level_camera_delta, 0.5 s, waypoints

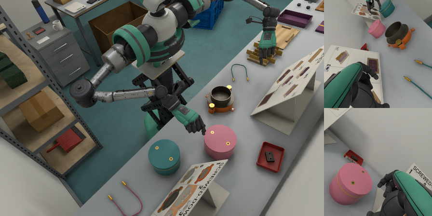R 40 784 496, 20 94 -26, 75 -32 -58, 41, tips 15 8 124, 15 85 126, 6 44 74, -10 40 66, -21 39 59. L 436 787 919, 13 99 -9, 40 3 91, 41, tips 15 -8 125, 15 -85 125, 7 -43 74, -10 -40 66, -22 -39 60. Base. Camera 1778, -10 77 62, 99 13 0

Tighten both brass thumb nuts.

done
